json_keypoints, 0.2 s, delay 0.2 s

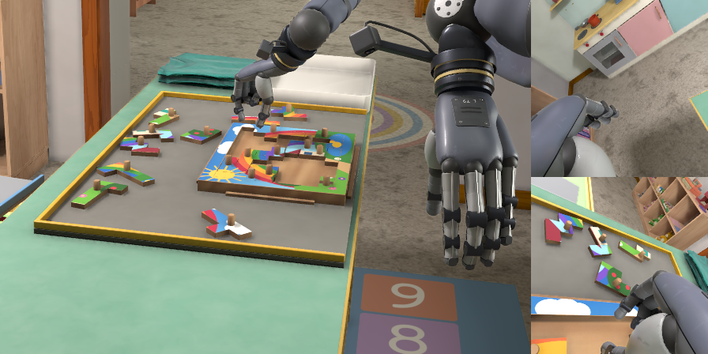R 406 -409 79, 3 -4 -100, 65 -76 5, 17, tips 15 25 124, 16 70 125, 6 43 74, -10 40 66, -21 39 59. L 359 430 232, 0 0 -100, -17 -99 0, 96, tips 15 12 123, 21 -106 124, 4 -106 125, -13 -107 122, -28 -104 102. Base. Camera 707 1186 595, -19 -91 -37, -98 19 5
{"right": {"points": [402.1, -404.5, 199.2, 394.0, -395.0, 78.5, 417.6, -422.8, 80.2], "thumb": [15.2, 25.0, 124.2], "index": [15.6, 69.5, 125.2], "middle": [5.9, 43.5, 74.1], "ring": [-10.0, 40.1, 65.8], "little": [-21.5, 39.2, 59.3]}, "left": {"points": [359.6, 430.0, 351.7, 349.7, 372.7, 231.7, 369.1, 487.1, 231.6], "thumb": [15.0, 12.0, 123.1], "index": [21.1, -105.7, 124.2], "middle": [4.0, -106.2, 125.3], "ring": [-12.5, -106.9, 121.5], "little": [-28.1, -104.4, 102.2]}, "base": [0.0, 0.0, 0.000]}

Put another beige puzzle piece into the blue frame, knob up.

{"right": {"points": [502.1, -419.6, 199.1, 494.4, -407.1, 78.7, 512.9, -437.9, 79.7], "thumb": [15.4, 25.1, 124.2], "index": [15.4, 69.4, 125.7], "middle": [5.7, 43.5, 74.3], "ring": [-9.9, 40.0, 65.7], "little": [-21.2, 39.3, 58.9]}, "left": {"points": [359.6, 430.2, 351.2, 349.7, 372.9, 231.3, 369.0, 487.3, 231.1]}}
